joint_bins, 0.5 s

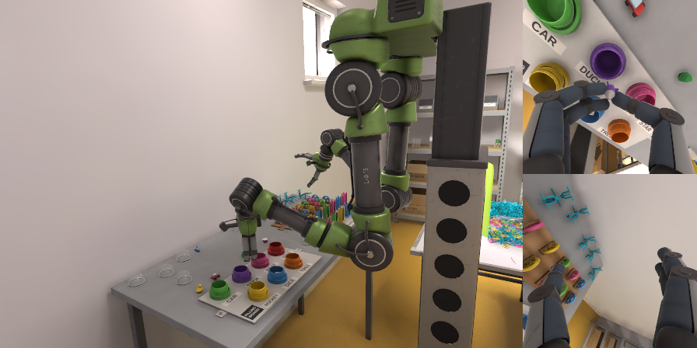R joints 17 -5 138 0 -109 0, 515 -355 224, 86 -27 -43, 42 -12 90, 126, tips 0 -75 146, 12 74 147, -12 74 147. L joints 14 -12 127 35 -94 126, 406 238 71, 0 0 -100, 66 -75 1, 3, tips 0 10 129, 12 -12 131, -12 -7 130. Torso joints 593. Base. Camera -166 953 532, 57 -80 -21, -82 -57 -6

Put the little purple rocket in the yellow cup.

128 128 128 128 128 128 255 128 128 128 128 128 128 128 128 128 191 104 137 145 101 70 0 128 128 128 128 128 128 128 128 128 128 128 128 128
